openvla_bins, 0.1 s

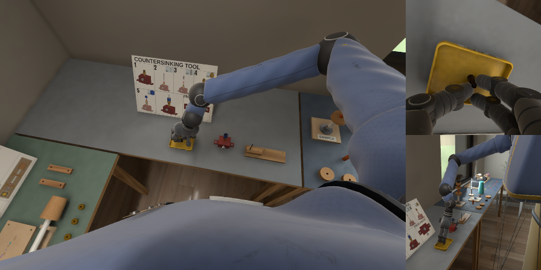R -107 12 980, -26 30 92, -96 -3 -26, 0, tips 0 -11 176, 15 12 178, -15 6 177. Camera 915, 0 -46 -89

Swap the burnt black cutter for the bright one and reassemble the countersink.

128 128 129 128 128 128 0 128 126 129 128 130 129 128 128 128
